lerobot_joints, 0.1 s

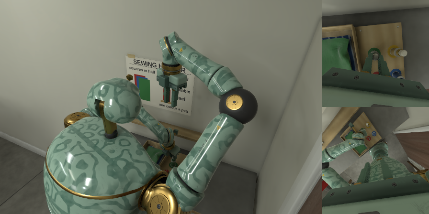R joints 146 14 -87 89 -88 130 -137, 316 -19 1354, 0 0 -100, -13 -99 0, 30. L joints 88 23 -110 106 79 -83 116, 467 72 886, 34 0 -94, -3 -100 -1, 17. Torso joints 358. Base. Camera -196 -446 1749, 62 58 -53, 68 -73 1
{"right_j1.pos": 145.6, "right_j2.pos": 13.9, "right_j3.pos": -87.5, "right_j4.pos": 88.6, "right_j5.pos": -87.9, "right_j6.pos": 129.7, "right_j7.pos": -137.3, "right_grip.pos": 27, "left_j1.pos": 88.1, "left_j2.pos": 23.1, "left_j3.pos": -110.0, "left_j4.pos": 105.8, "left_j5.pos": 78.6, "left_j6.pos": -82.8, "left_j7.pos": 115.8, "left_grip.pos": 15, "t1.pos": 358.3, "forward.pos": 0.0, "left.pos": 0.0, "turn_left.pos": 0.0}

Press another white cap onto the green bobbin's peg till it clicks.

{"right_j1.pos": 145.5, "right_j2.pos": 13.9, "right_j3.pos": -87.4, "right_j4.pos": 88.7, "right_j5.pos": -87.9, "right_j6.pos": 129.6, "right_j7.pos": -137.2, "right_grip.pos": 27, "left_j1.pos": 88.4, "left_j2.pos": 23.2, "left_j3.pos": -109.9, "left_j4.pos": 106.1, "left_j5.pos": 79.0, "left_j6.pos": -82.9, "left_j7.pos": 115.7, "left_grip.pos": 24, "t1.pos": 358.6, "forward.pos": 0.0, "left.pos": 0.0, "turn_left.pos": 0.0}
